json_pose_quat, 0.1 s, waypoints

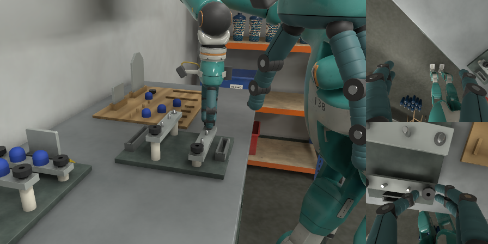R 380 -166 916, 0 0 -100, -47 -88 0, 31, tips 0 -24 145, 12 23 147, -12 23 147. L 508 232 1076, 0 0 -100, 0 -100 0, 126, tips 0 75 145, 12 -74 147, -12 -74 147. Base. Camera 736 435 1180, -40 -84 -36, -91 42 2
{"right": {"position": [0.380, -0.166, 0.916], "rotation": [0.002, 0.971, -0.241, 0.002], "gripper": 0.031, "thumb": [0.000, -0.024, 0.145], "index": [0.012, 0.023, 0.147], "middle": [-0.012, 0.023, 0.147]}, "left": {"position": [0.508, 0.232, 1.076], "rotation": [0.000, 1.000, 0.001, 0.000], "gripper": 0.126, "thumb": [0.000, 0.075, 0.145], "index": [0.012, -0.074, 0.147], "middle": [-0.012, -0.074, 0.147]}, "base": [0.000, 0.000, 0.000]}

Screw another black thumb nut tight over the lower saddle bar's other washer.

{"right": {"position": [0.380, -0.165, 0.916], "rotation": [0.002, 0.972, -0.233, 0.000], "gripper": 0.030, "thumb": [0.000, -0.022, 0.145], "index": [0.012, 0.022, 0.147], "middle": [-0.012, 0.021, 0.147]}, "left": {"position": [0.508, 0.231, 1.076]}, "base": [0.000, 0.000, 0.001]}
